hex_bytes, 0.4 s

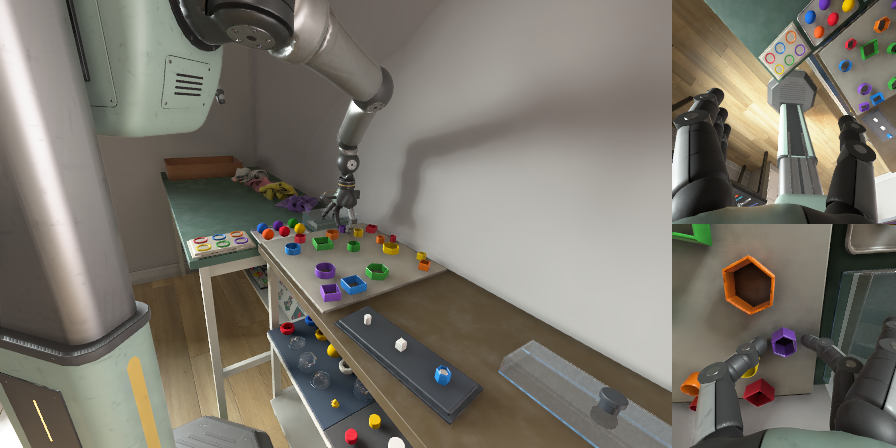R 44 407 1019, -2 100 3, -54 -4 84, 39, tips 0 -29 144, 23 103 129, 0 27 146, -23 102 129. L -378 -6 885, 0 100 0, 97 0 -24, 126, tips 0 76 145, 23 -74 147, 0 -74 147, -23 -74 147. Camera 435, 2 36 93, 100 -4 0

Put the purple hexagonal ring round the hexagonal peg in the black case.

800800800800800800CF28008638018008008008007B4801800800800800800800800800800000800800800800800800800800800800800800
